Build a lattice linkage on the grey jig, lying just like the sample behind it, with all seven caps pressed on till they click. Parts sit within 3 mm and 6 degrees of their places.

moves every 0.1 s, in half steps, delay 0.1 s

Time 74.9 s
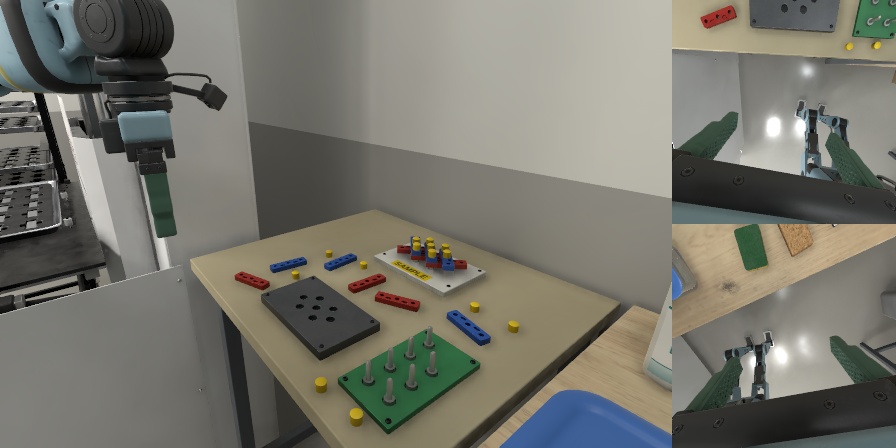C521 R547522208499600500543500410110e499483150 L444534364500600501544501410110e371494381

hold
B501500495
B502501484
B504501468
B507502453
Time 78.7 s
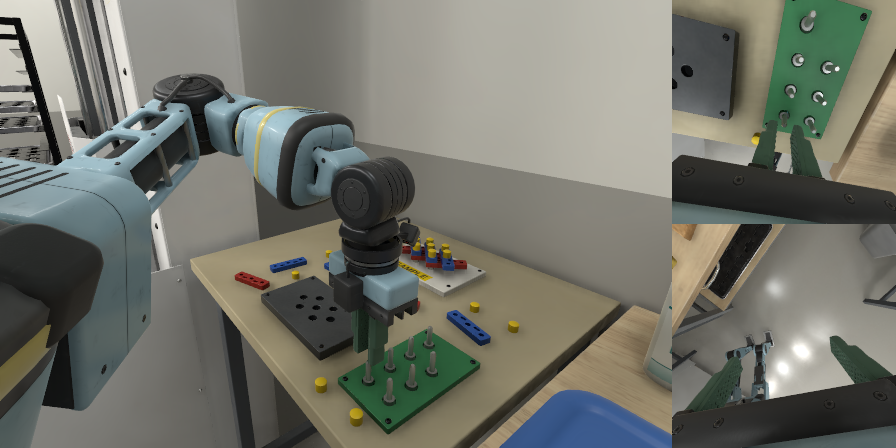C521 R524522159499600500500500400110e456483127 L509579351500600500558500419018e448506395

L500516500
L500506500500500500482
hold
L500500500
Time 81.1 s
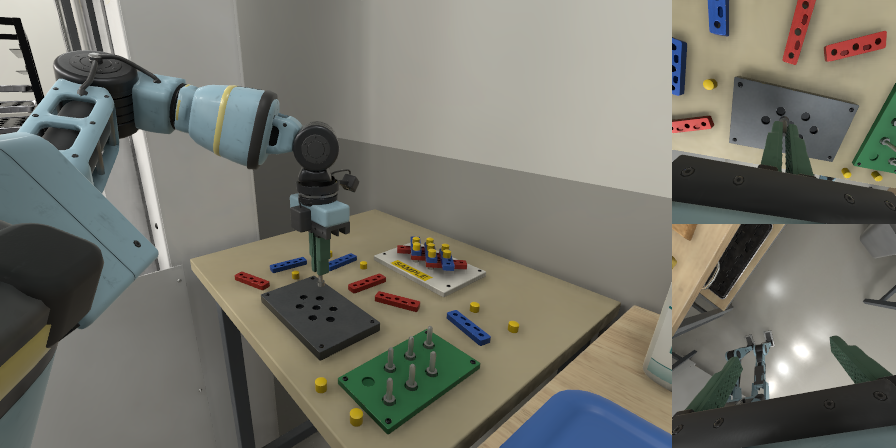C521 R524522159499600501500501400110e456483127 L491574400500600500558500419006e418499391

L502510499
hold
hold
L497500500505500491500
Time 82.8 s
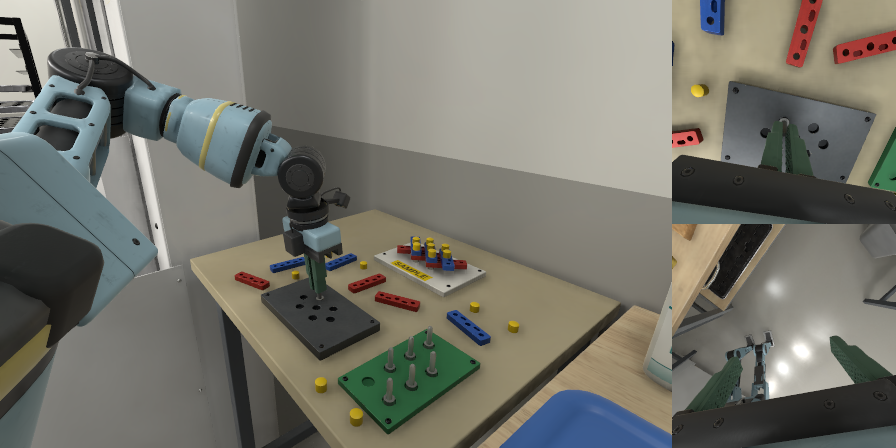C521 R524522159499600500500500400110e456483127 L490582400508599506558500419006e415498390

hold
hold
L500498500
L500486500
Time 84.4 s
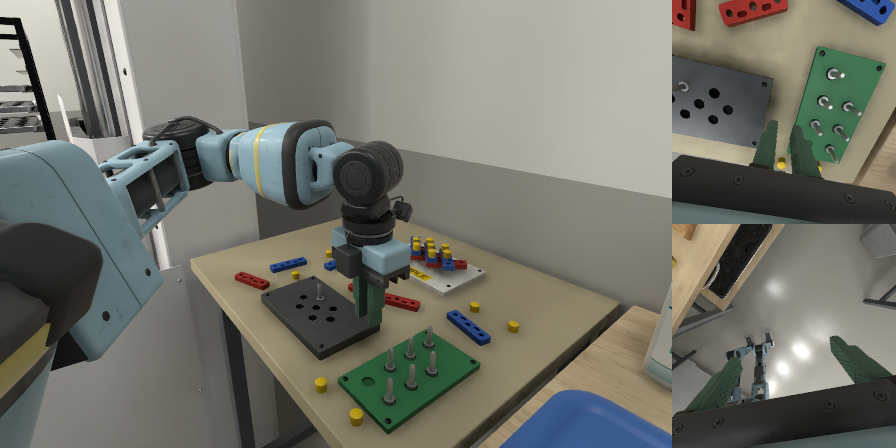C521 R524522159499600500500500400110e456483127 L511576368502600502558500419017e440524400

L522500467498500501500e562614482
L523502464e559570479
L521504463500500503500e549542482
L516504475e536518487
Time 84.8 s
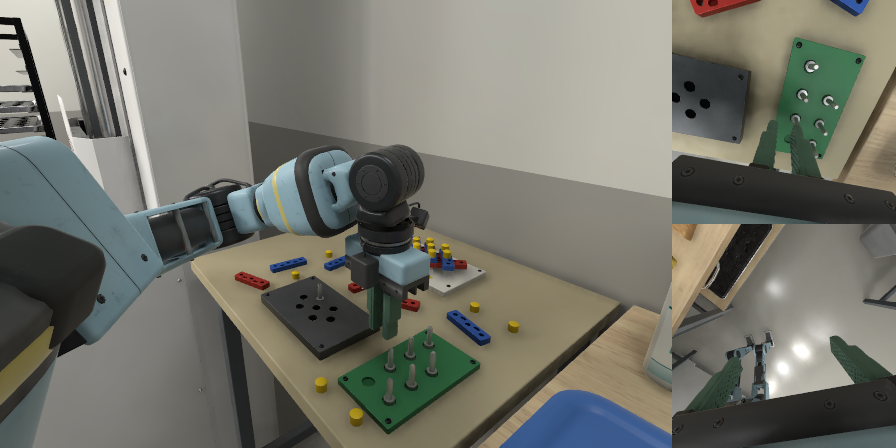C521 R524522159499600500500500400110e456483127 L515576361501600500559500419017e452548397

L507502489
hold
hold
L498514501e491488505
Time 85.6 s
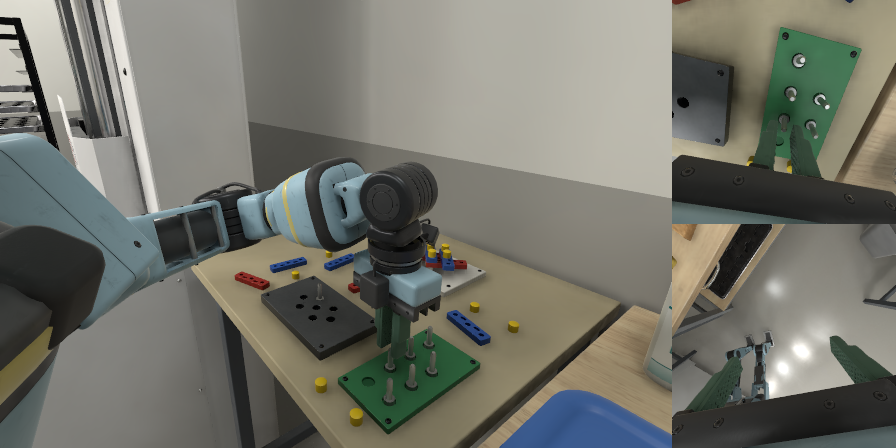C521 R524522159499600500500501400110e456483127 L517581357500600500559500419017e454548397

L500506500500500500483
L500500500
hold
hold
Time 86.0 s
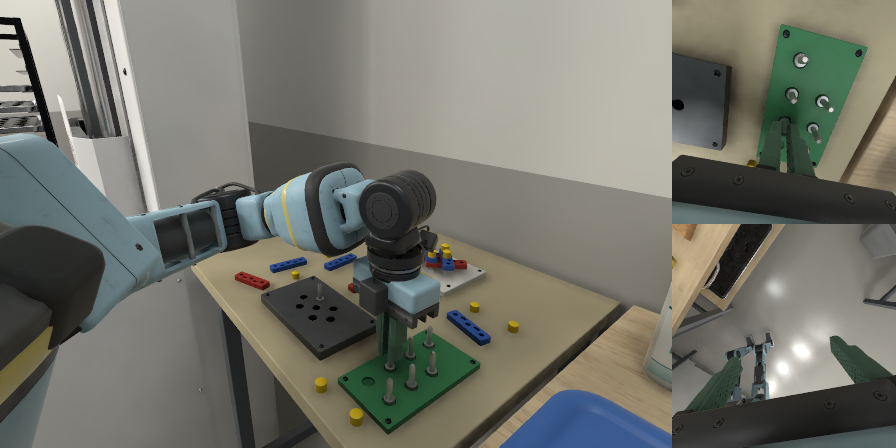C521 R524522159499600500500500400110e456483127 L517583357500600500559500419007e454548397

L500496500
L500478500
L500458503e504486502
L493446513e493464508
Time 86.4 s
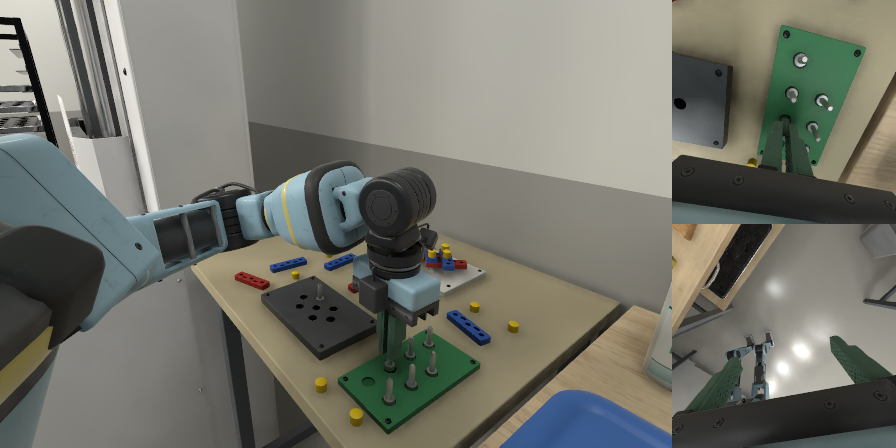C521 R524522159499600500500500400110e456483127 L517581358500600500559500419006e454548397

L482444532
L467464559
L457484578
L446496593e386366501
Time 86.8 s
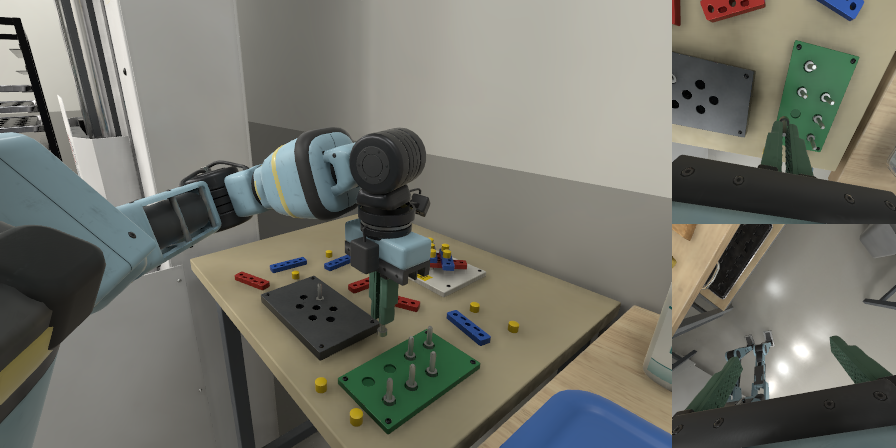C521 R524522159499600501500501400110e456483127 L513571364500600500559500419006e448537399

L441498603e389382486
L446504599
L455516579
L470530552
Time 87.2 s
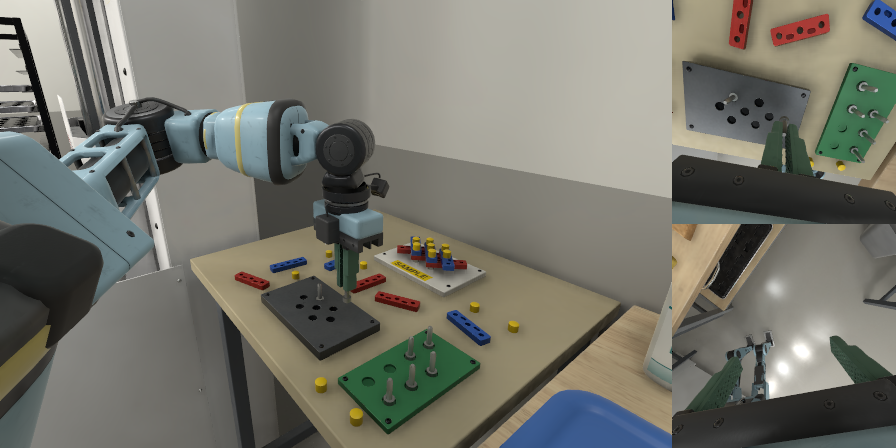C521 R524522159499600501500501400110e456483127 L501571385500600500559500419006e425513397

L485542527
L496536508
L500518500500500500500
hold
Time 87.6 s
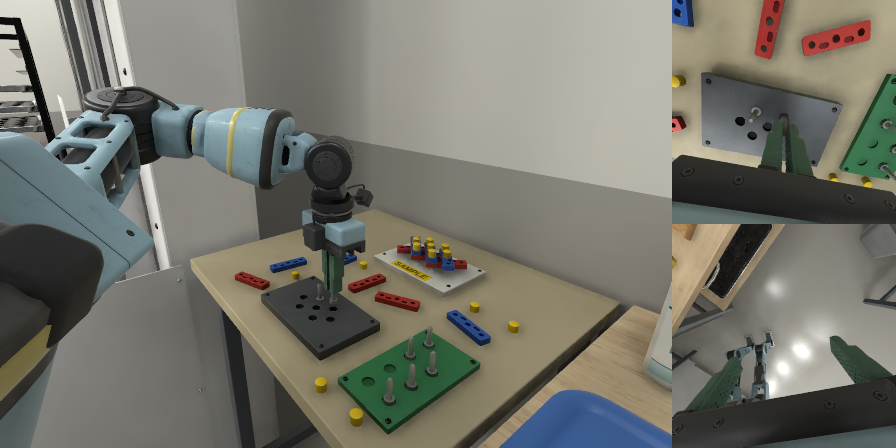C521 R524522159499600501500501400110e456483127 L497578392500600500559500419006e422510396

hold
L499502498
L497506500
L498510501
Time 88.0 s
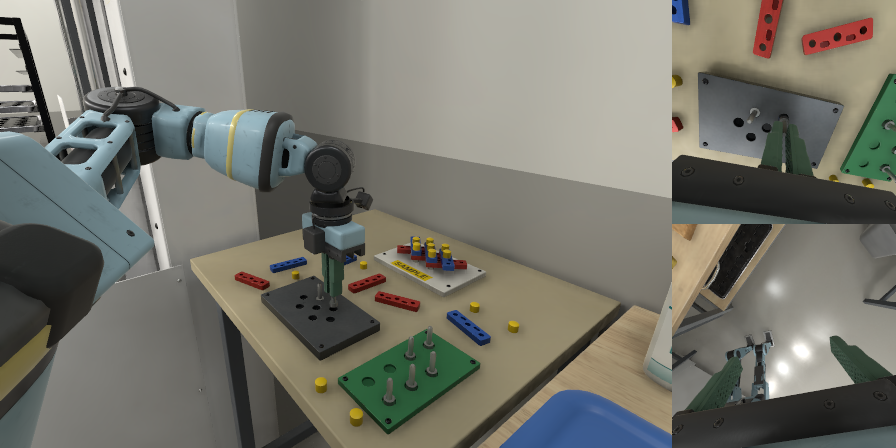C521 R524522159499600500500500400110e456483127 L497579392500600500559500419006e422510396

L500514500
L500514500
L500512500
hold
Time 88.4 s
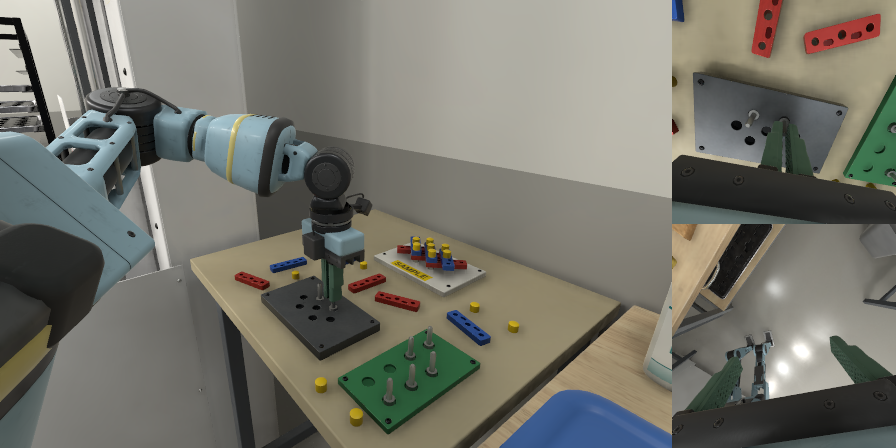C521 R524522159499600500500500400110e456483127 L497582392500600500559500419006e422510396

L500502500
hold
hold
L500500500500500500511
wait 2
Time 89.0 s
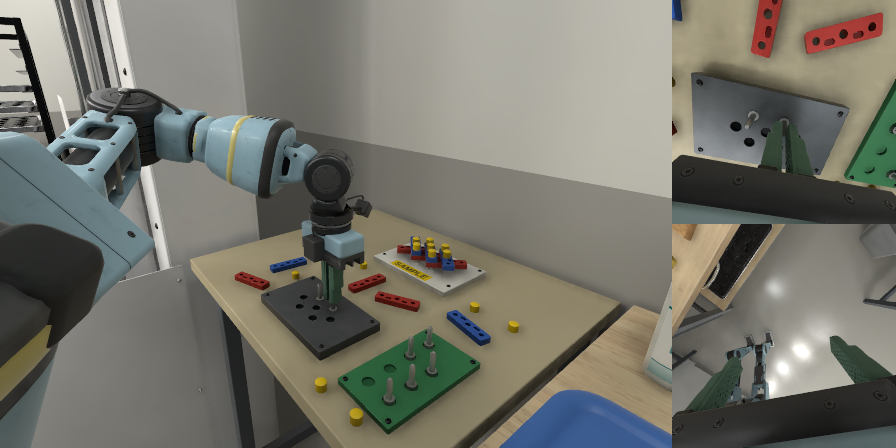C521 R524522159499600500500500400110e456483127 L497582392500600500559500419010e422510396

hold
L500492500
L502476499
L511470489
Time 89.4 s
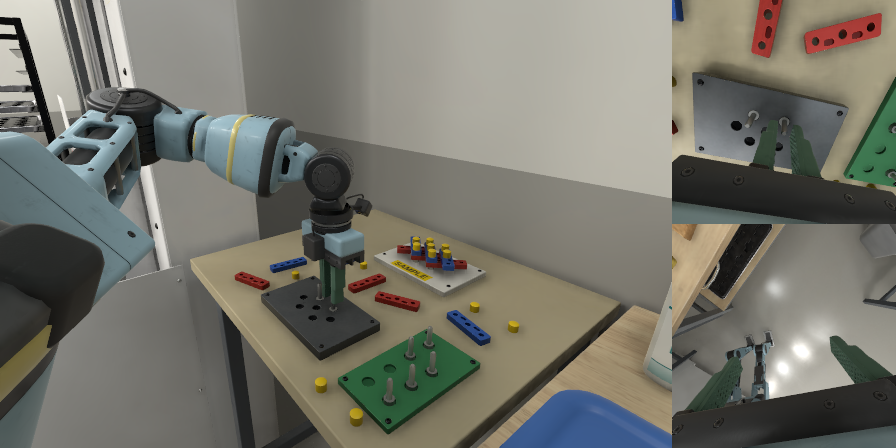C521 R524522159499600500500500400110e456483127 L497581392500600500559500419017e422510396

L529476469
L552486446
L573494427
L584500416
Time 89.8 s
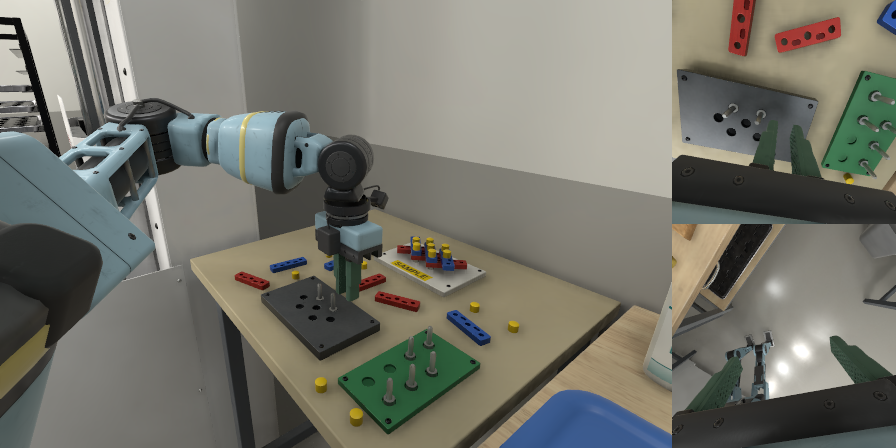C521 R524522159499600500500500400110e456483127 L505576384500600500559500419017e427514398

L584502416e622638500
L576502422e616618482
L558502439e591574477
L537504460e561538480
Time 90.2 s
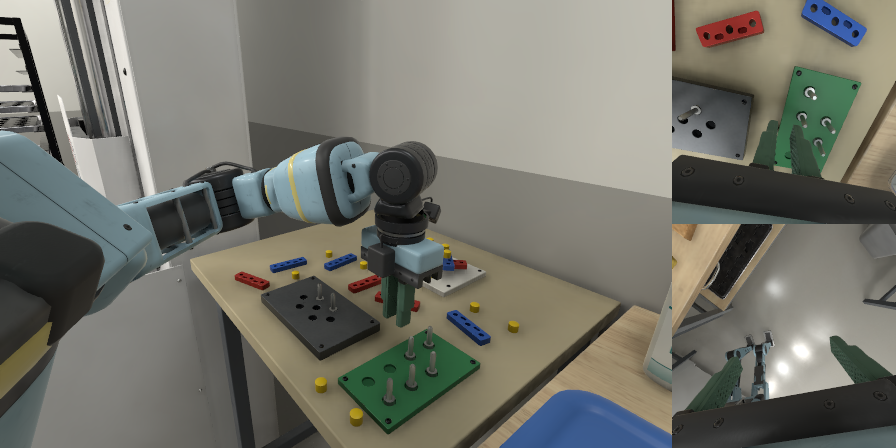C521 R524522159499600500500500400110e456483127 L522576367500600500559500419017e452540398

L516502482
L503500495
L500500500
hold
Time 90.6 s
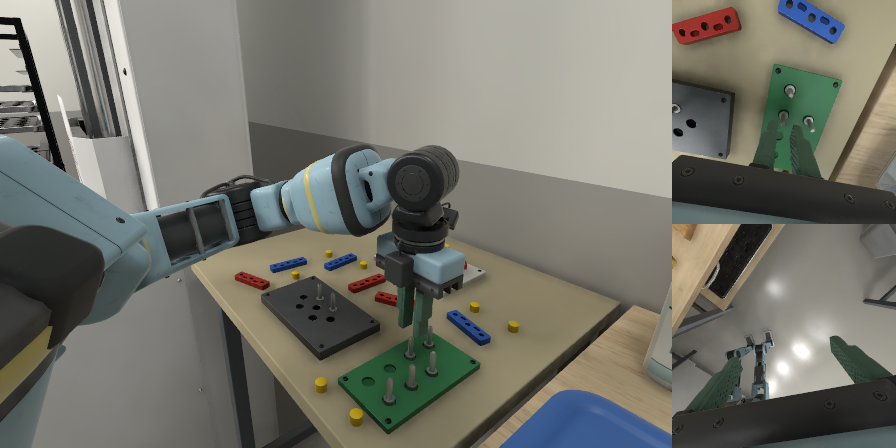C521 R524522159499600500500500400110e456483127 L525577363500600500559500419017e459545396

L500504500
L498518501
L498528501
L498528501
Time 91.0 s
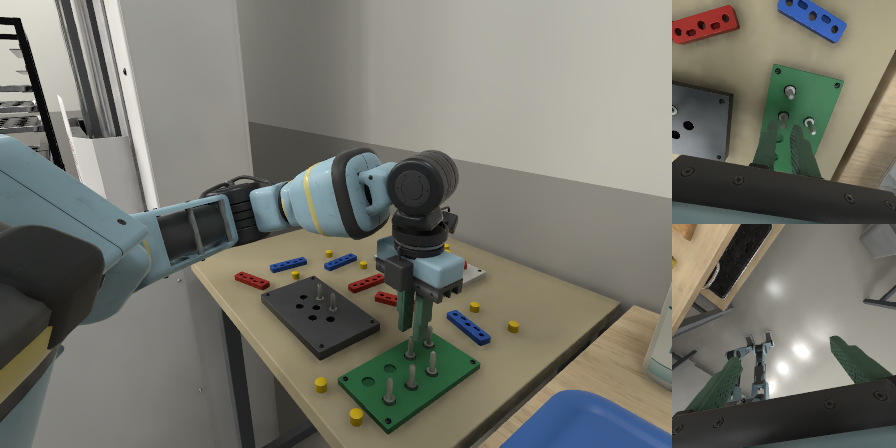C521 R524522159499600500500500400110e456483127 L525579363500600500559500419017e459545396

L498520501
L500510500
L500504500500500500483
hold
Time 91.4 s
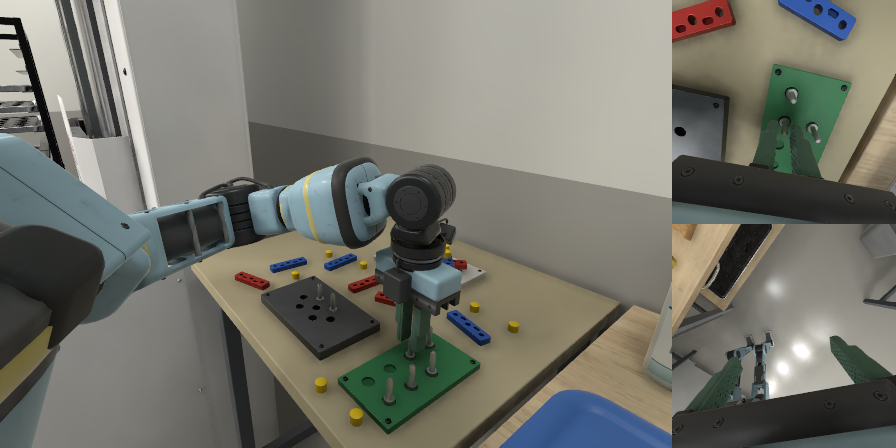C521 R524522159499600500500500400110e456483127 L525583363500600500559500419017e458546396

hold
hold
hold
hold
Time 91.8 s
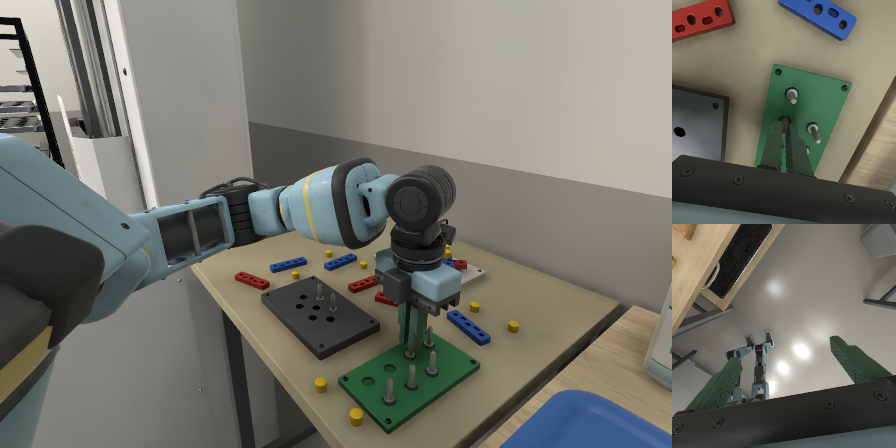C521 R524522159499600500500500400110e456483127 L525583363500600500559500419006e458546396

L500494500
L500480500
L498462501
L492446509
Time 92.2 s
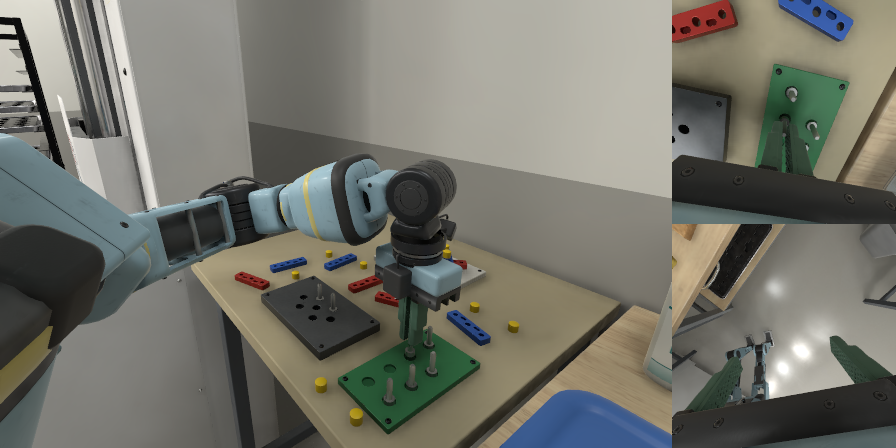C521 R524522159499600500500500400110e456483127 L525580363500600500559500419006e458545396

L478444520
L457462542
L436484561
L422494572
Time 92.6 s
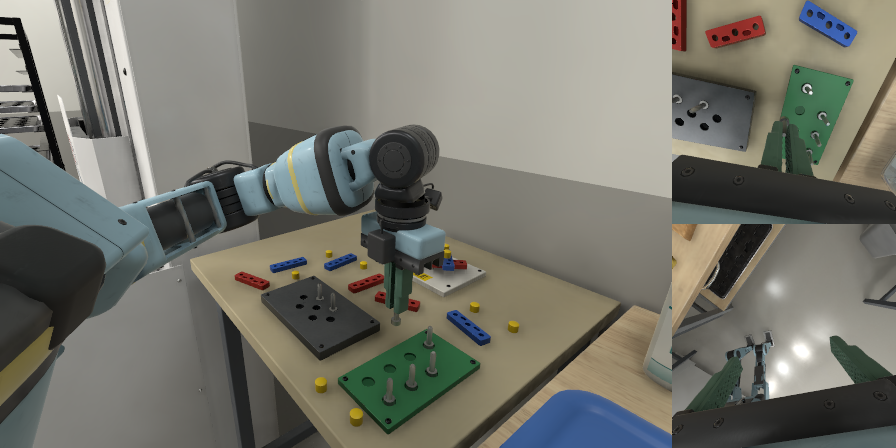C521 R524522159499600501500501400110e456483127 L518571370500600500559500419006e453540398

L417498576
L414498578e381388482
L414498581e391414472
L414498581e406436468
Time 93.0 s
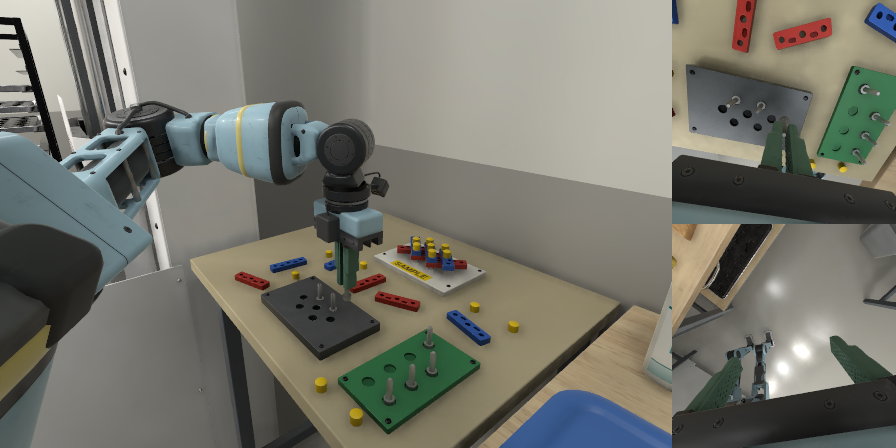C521 R524522159499600501500501400110e456483127 L500570386500600500559500419006e427516398

L420504576e424456468
L439516558
L459530538
L479536519
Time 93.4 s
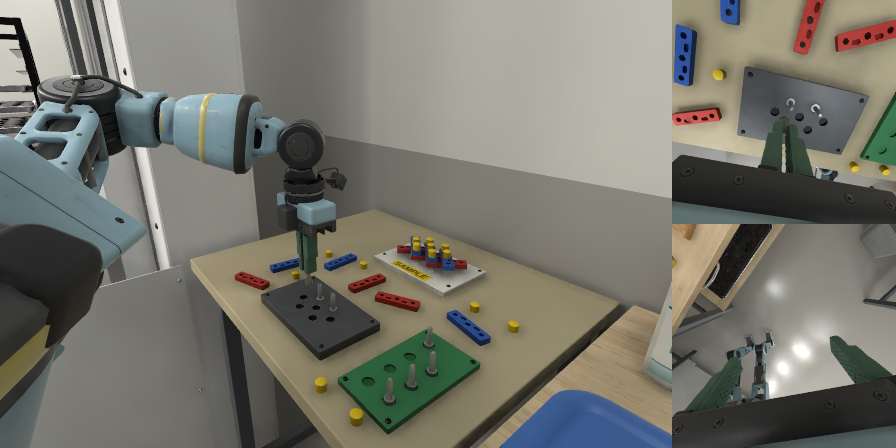C521 R524522159499600501500501400110e456483127 L485573400500600500559500419006e410506392

L492536506
L500522500
hold
L500500500
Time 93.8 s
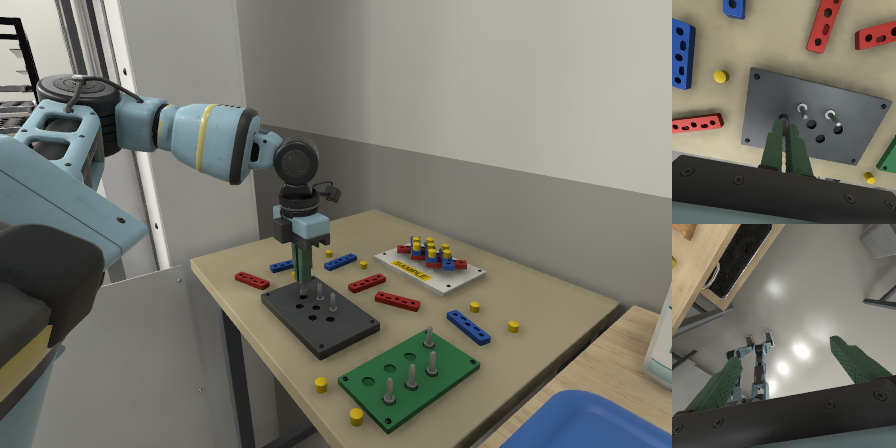C521 R524522159499600501500501400110e456483127 L483579402500600500559500419006e409506391

hold
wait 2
L499500498
L499502498
L500506500
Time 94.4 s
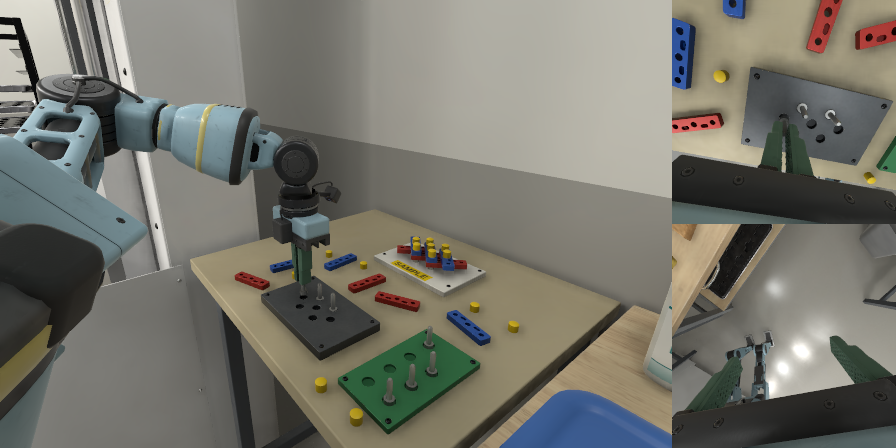C521 R524522159499600500500500400110e456483127 L483579402500600500559500419006e409506391

L500510500
L500510500
hold
hold
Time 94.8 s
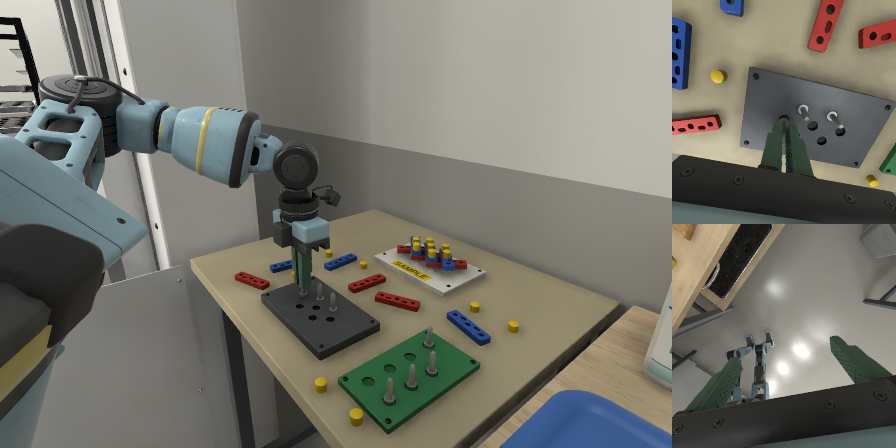C521 R524522159499600500500500400110e456483127 L483581402500600500559500419006e410506392

L500500500500500500511
hold
hold
hold
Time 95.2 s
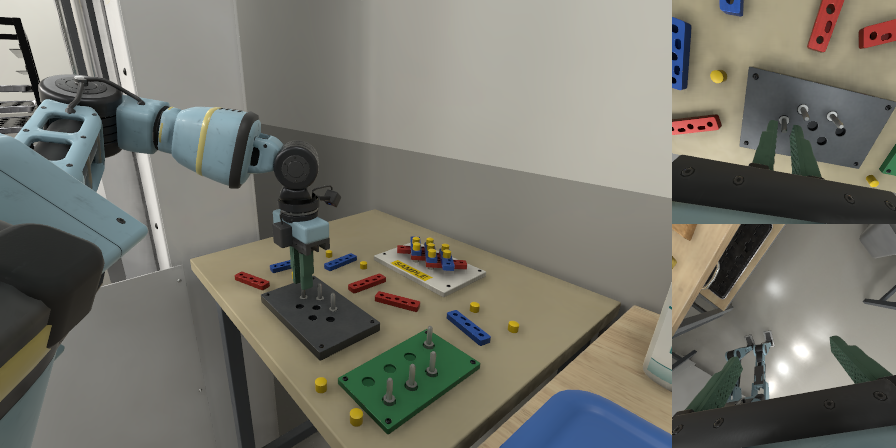C521 R524522159499600500500500400110e456483127 L483581402500600500559500419017e410506392

hold
L502492499
L505480496
L528478483
L557484463
L586494445
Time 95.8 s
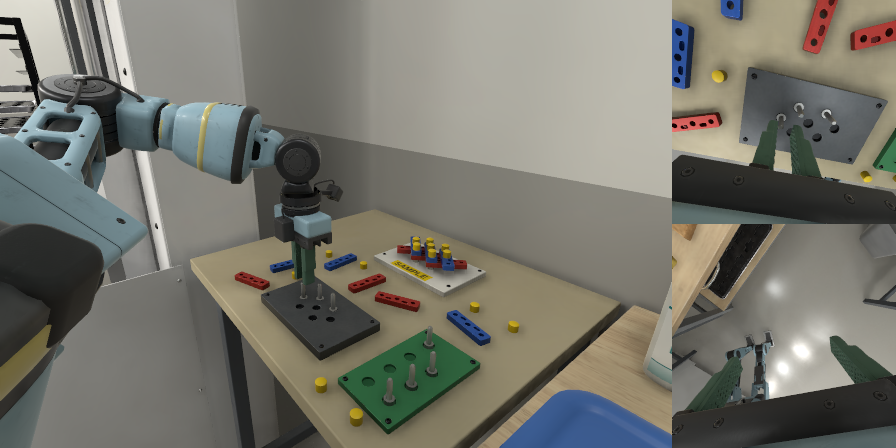C521 R524522159499600500500500400110e456483127 L485577400500600500559500419017e411506392

L605500433e595572537
L611502428
L609500429
L607500429
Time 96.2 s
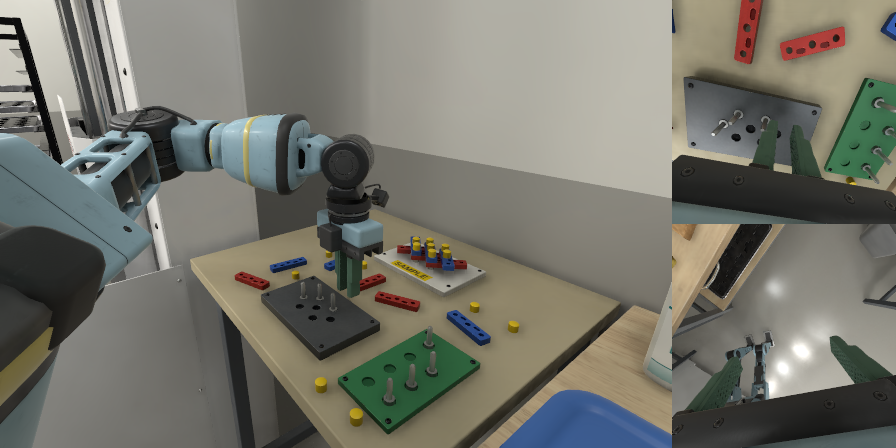C521 R524522159499600500500500400110e456483127 L506576387500600500559500419017e431520399

L607502429e639618479
L594502438
L568502454
L537504473
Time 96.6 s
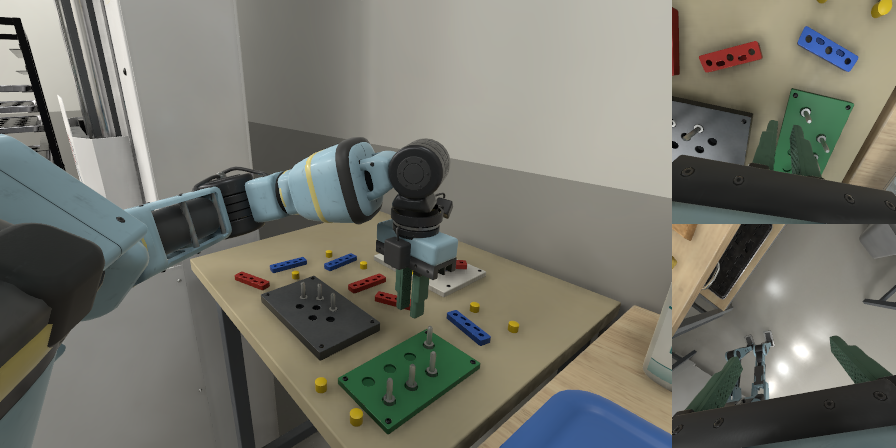C521 R524521159499600500500500400110e456483127 L528576373500600500559500419017e458544396

L515500490e516500495
hold
hold
hold
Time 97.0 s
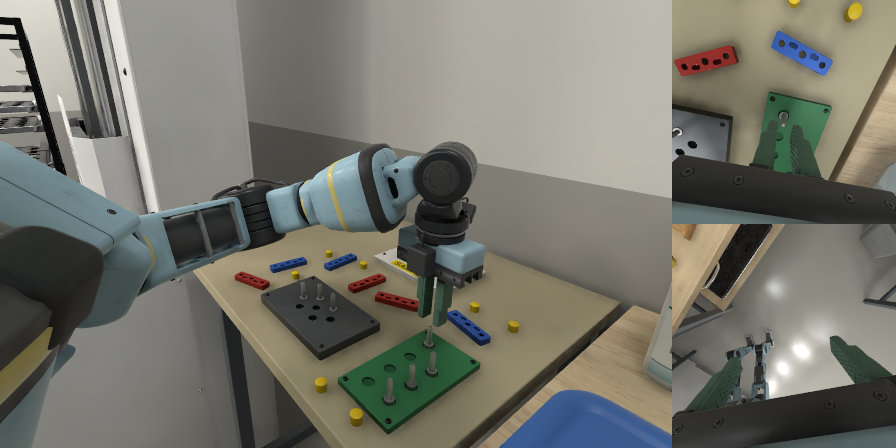C521 R524522159499600500500500400110e456483127 L533577369500600500559500419017e465546394

L499514498
L497528500
L498530501
L498522501
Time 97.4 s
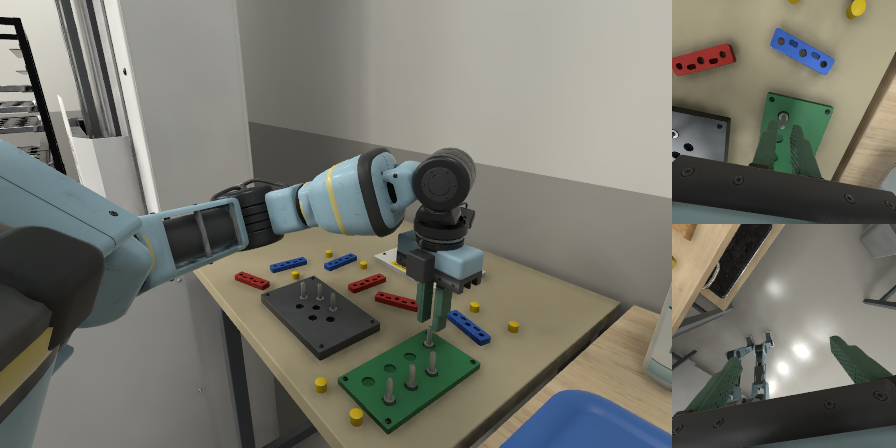C521 R524522159499600501500501400110e456483127 L533580369500600500559500419017e464546394

L500514500
L500506500500500500483
hold
hold
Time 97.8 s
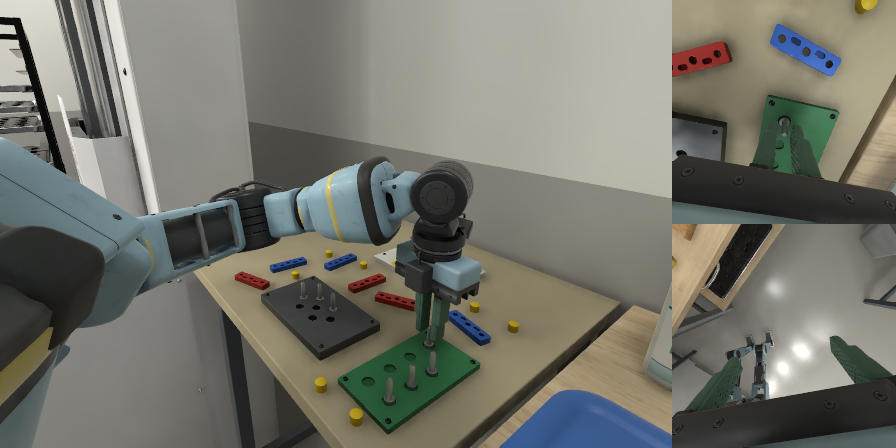C521 R524522159499600500500500400110e456483127 L533583369500600500559500419013e463547394

hold
L500496500
L500480500
L498462501
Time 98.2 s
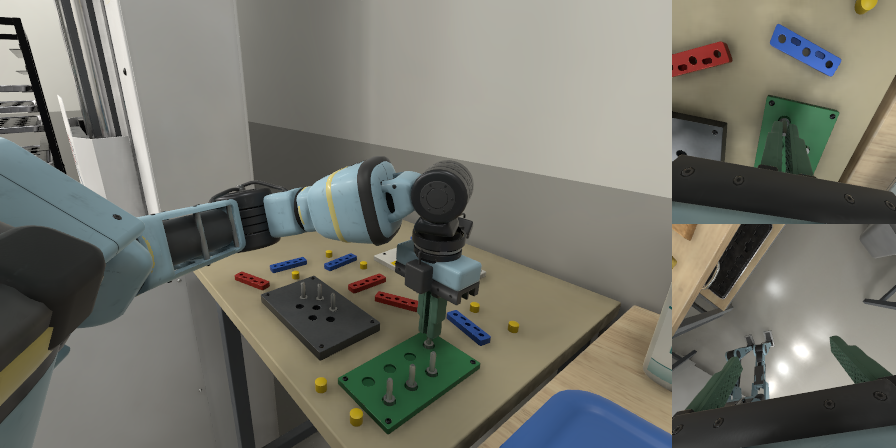C521 R524522159499600500500500400110e456483127 L533583369500600500559500419006e463547394

L488448507
L471444515
L442460533
L416482549
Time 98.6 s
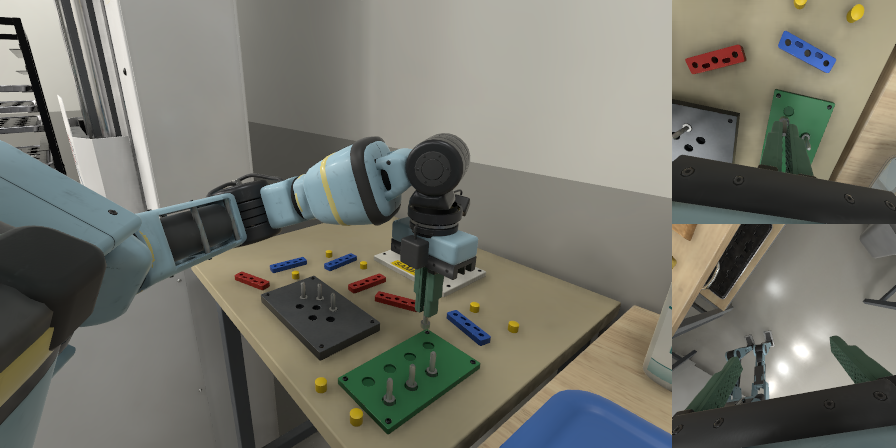C521 R524522159499600501500501400110e456483127 L530573371500600500559500419006e462544395

L399496557
L393498559
L392498560e366382489
L393498559e375402474
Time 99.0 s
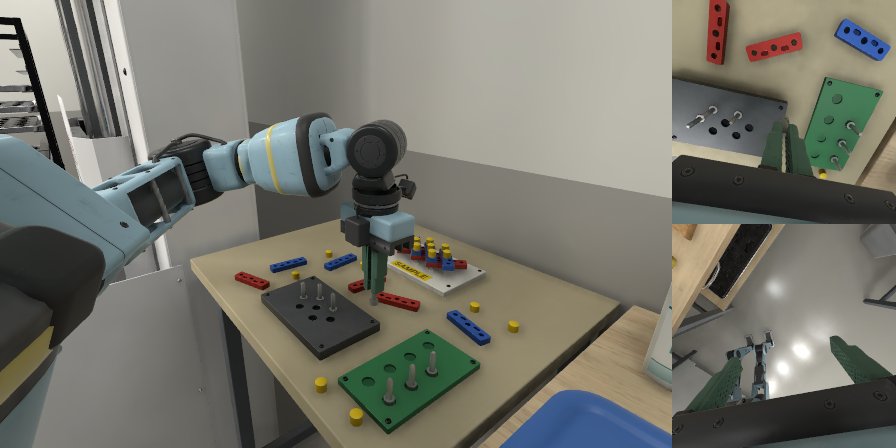C521 R524522159499600501500501400110e456483127 L510571382500600500559500419006e436525400

L412510549e404436472
L437524537
L465536520
L486540508
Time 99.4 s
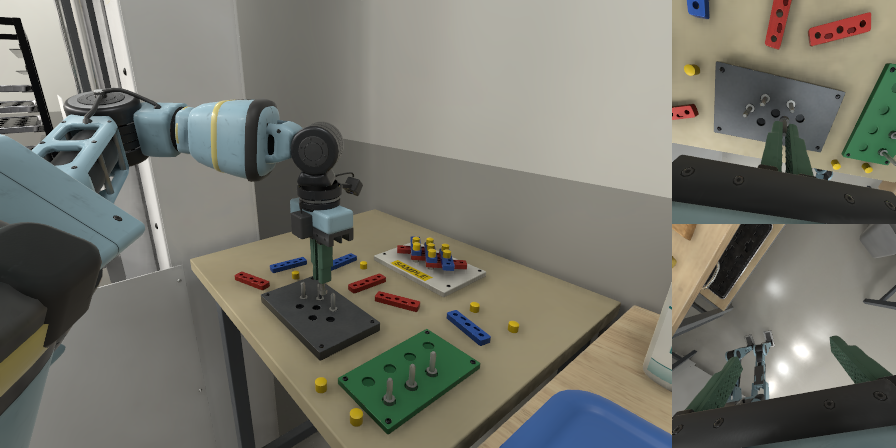C521 R524522159499600501500501400110e456483127 L491573392500600500559500419006e415510395

L497528502
L500510500
hold
hold
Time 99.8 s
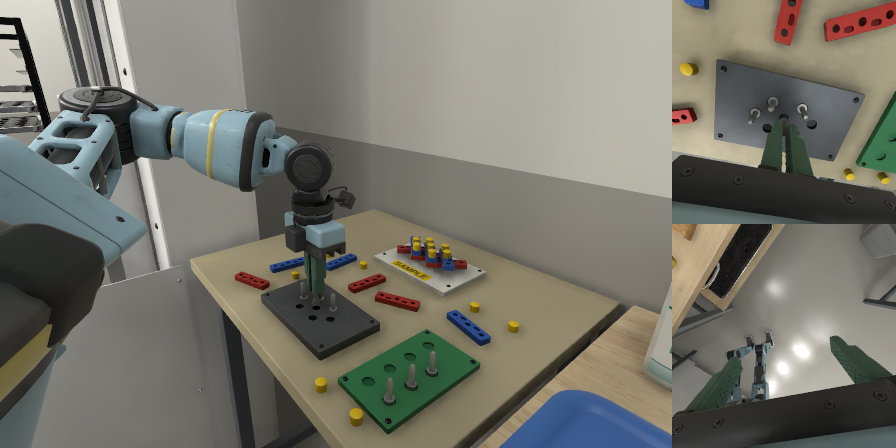C521 R524522159499600501500501400110e456483127 L489579393500600500559500419006e414509394

hold
L499500498
L499502498
hold
L500506500
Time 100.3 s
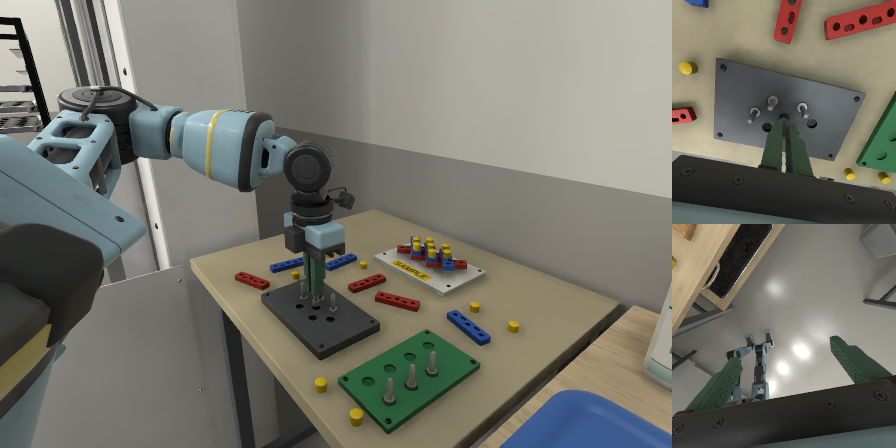C521 R524522159499600500500500400110e456483127 L489579393500600500559500419006e414509394

L500508500
L500506500
hold
hold
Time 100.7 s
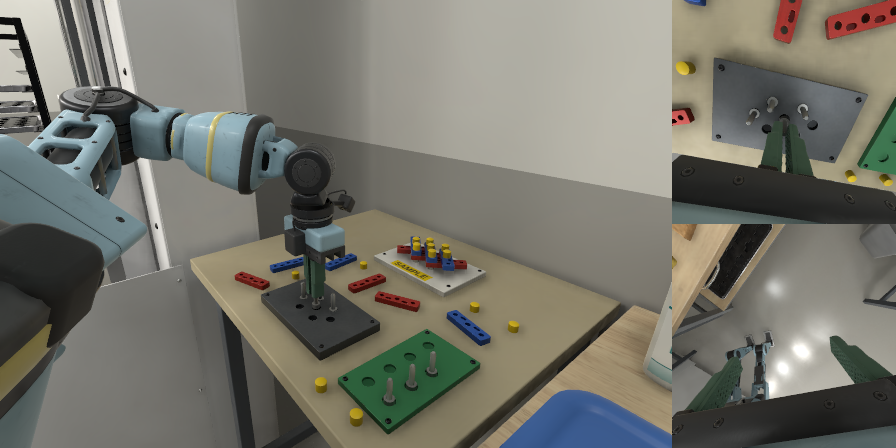C521 R524522159499600500500500400110e456483127 L489580393500600500559500419006e414509394

L500500500500500500511
hold
hold
hold
hold
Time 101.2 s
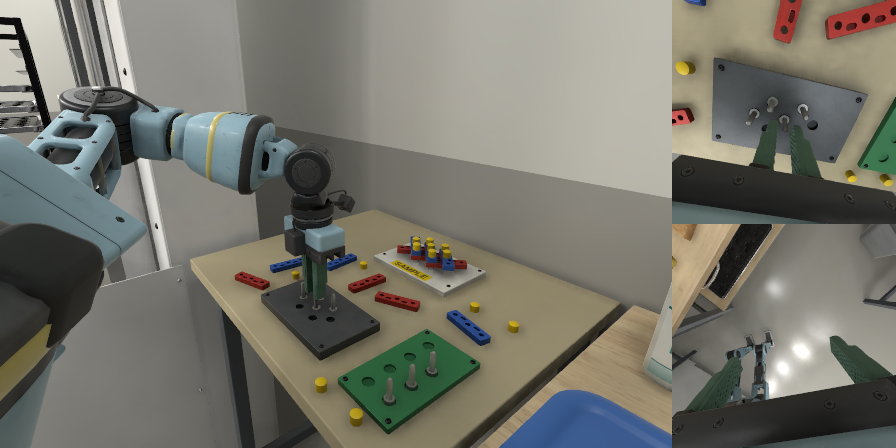C521 R524522159499600500500500400110e456483127 L489580393500600500559500419017e414509394

L502490499
L507480489
L527480466
L546488438
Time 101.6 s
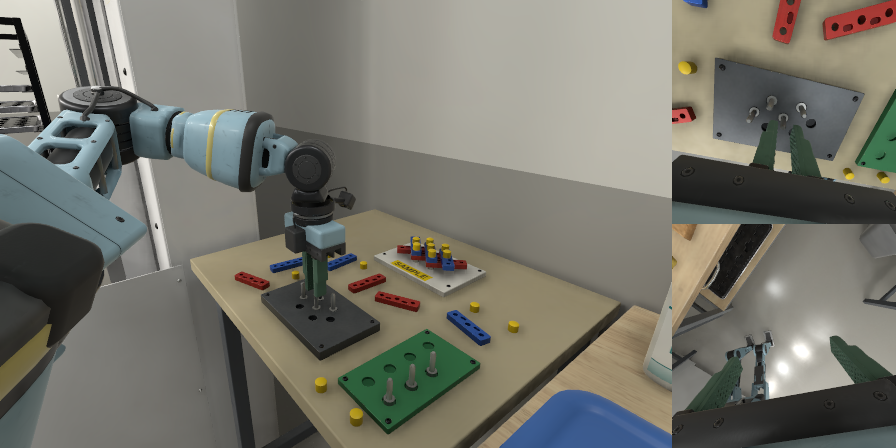C521 R524522159499600500500500400110e456483127 L490578392500600500559500419017e414509394

L564496416
L572500405
L576502399
L576500399
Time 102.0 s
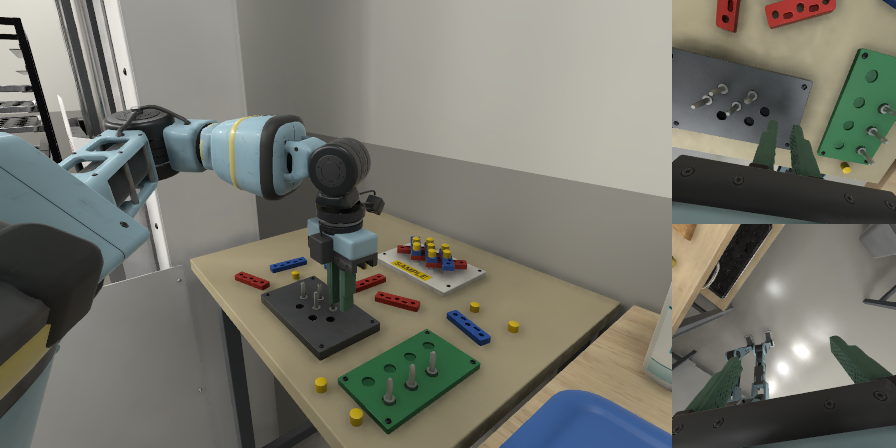C521 R524522159499600500500500400110e456483127 L502576376500600500559500419017e429519399

L576500402e633616487
L571500409e629594470
L554502429
L534504453
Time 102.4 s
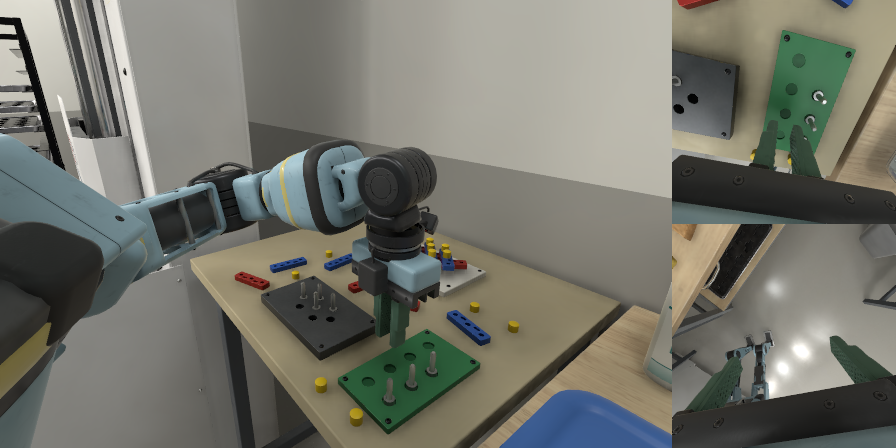C521 R524522159499600500500500400110e456483127 L518576355500600500559500419017e457542397

L515504478
hold
hold
hold
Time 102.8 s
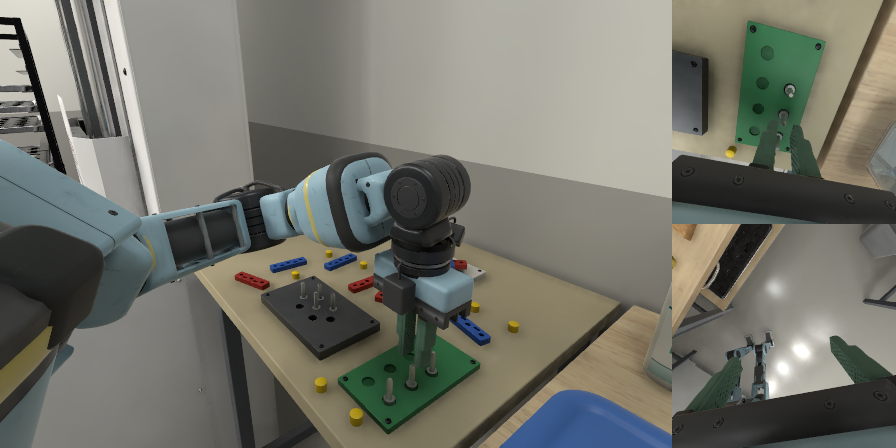C521 R524522159499600500500500400110e456483127 L523577349500600500559500419017e465547394

L498514501
L500526503e488498504
L501528502e492496503
L500522500e494500502
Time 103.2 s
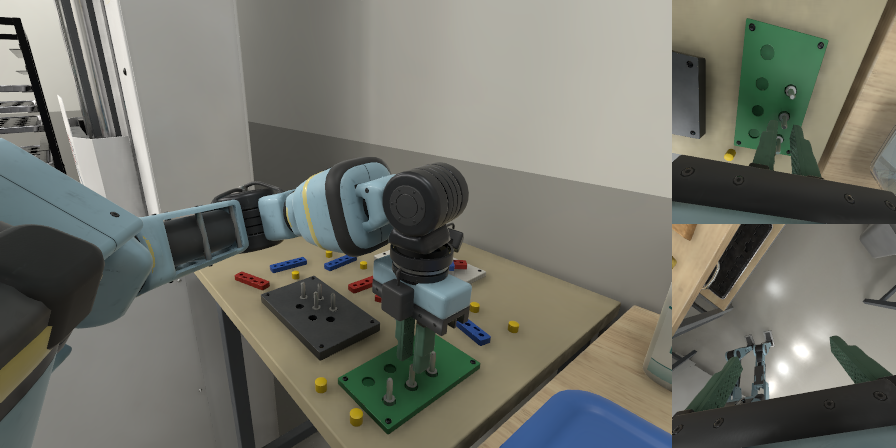C521 R524522159499600501500501400110e456483127 L523580349500600500559500419017e464547394

L500514500
L500504500500500500483
hold
hold
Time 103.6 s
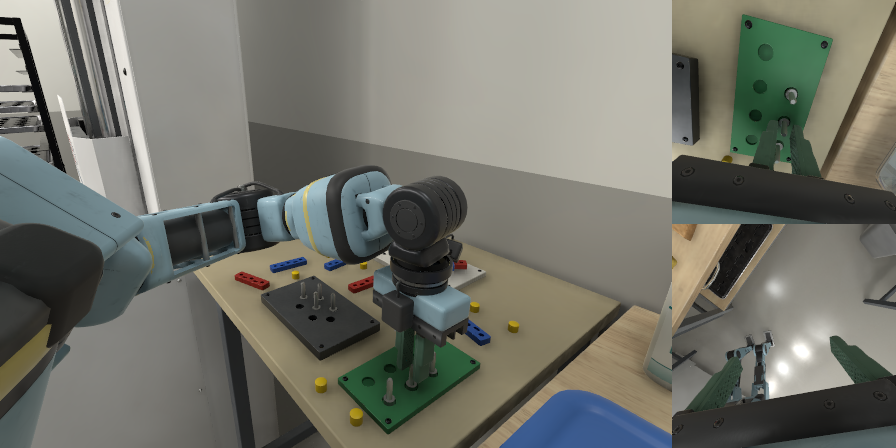C521 R524522159499600501500501400110e456483127 L523583349500600500559500419017e463547394

hold
L500496500
L500482500
L500466503
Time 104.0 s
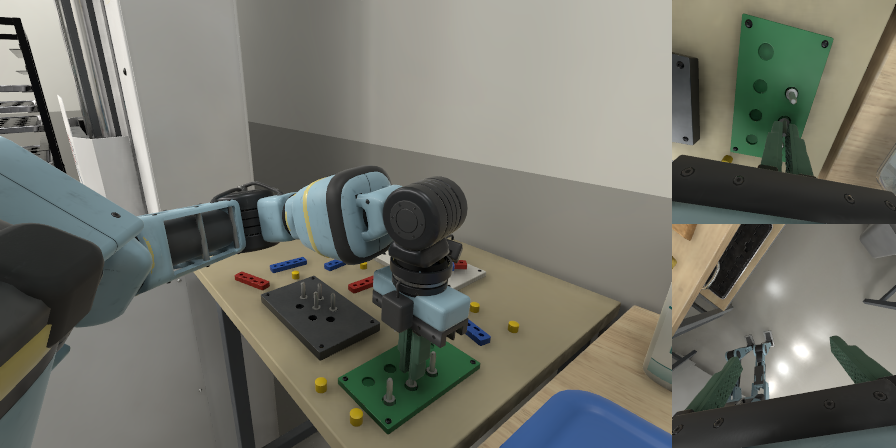C521 R524522159499600500500500400110e456483127 L523583349500600500559500419006e463547394

L495450509
L485442520
L466456544
L448480567
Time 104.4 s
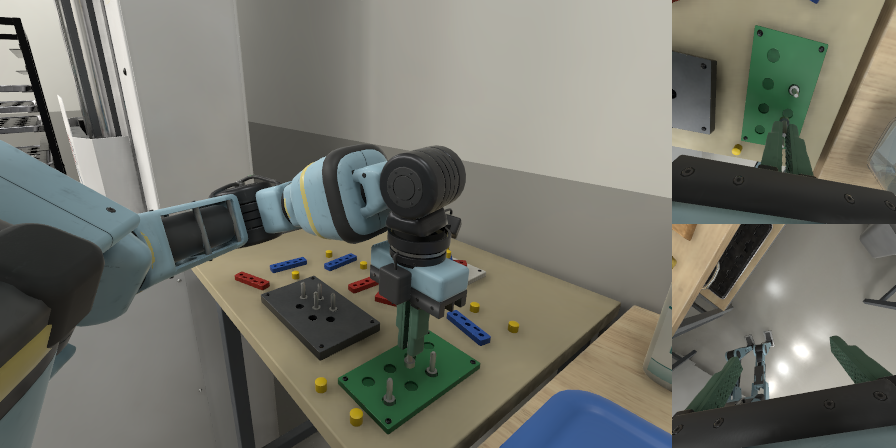C521 R524522159499600501500501400110e456483127 L521573351500600500559500419006e463544395

L434494585
L429498594
L428498595e370400500
L433502589e383414488
